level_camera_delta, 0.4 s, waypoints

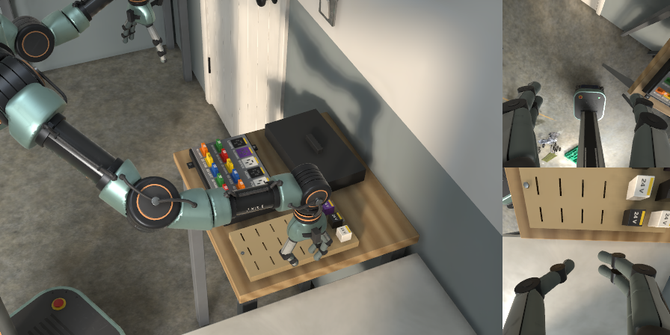R 130 1165 876, 3 100 2, 89 -3 46, 34, tips 0 -26 145, 12 25 146, -12 26 146. L -292 1045 1515, 0 100 0, 75 0 -67, 126, tips 0 75 145, 12 -74 147, -12 -74 147. Base. Camera 1243, 1 71 70, 100 -1 0

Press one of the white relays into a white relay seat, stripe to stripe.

R503502505500500500501t500499500i500500500m500500500 L503504506499500500500 B576514482
